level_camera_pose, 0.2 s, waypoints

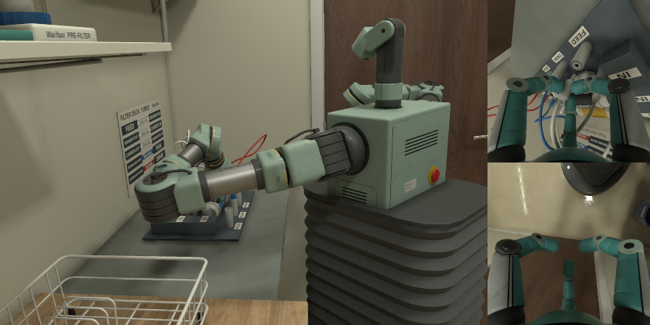R 428 412 1391, 20 97 -16, -79 25 57, 33, tips 0 -24 133, 21 13 133, -21 12 132. L -81 433 1197, 13 85 51, -38 52 -77, 11, tips 0 12 131, 13 -7 131, -13 -4 130. Base. Camera 552, -2 27 96, 100 6 0
R607603598520597484421525557033t500500500i500500500m500500500 L480608549513585551462552423011t500500500i500500500m500500500 B500500500

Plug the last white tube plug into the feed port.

Ri501500499m499500500 L480610550513584552462553424000t500499500i484505487m517500488
